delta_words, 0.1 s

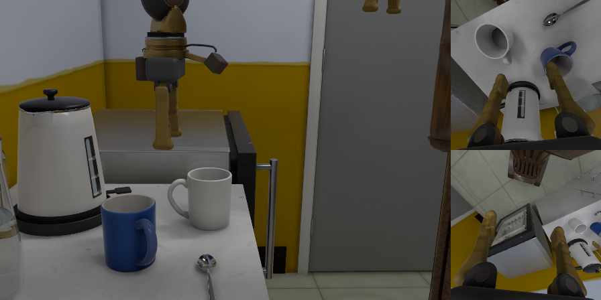R 328 -54 981, 0 100 0, -68 0 -73, 100. L -90 160 700, 0 100 0, -5 0 -100, 71. Camera 343, 0 26 97, 100 -2 0

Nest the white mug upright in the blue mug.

R right 0 tipaway 0 L right 40 down 9 away 39 tipaway 0 open 29
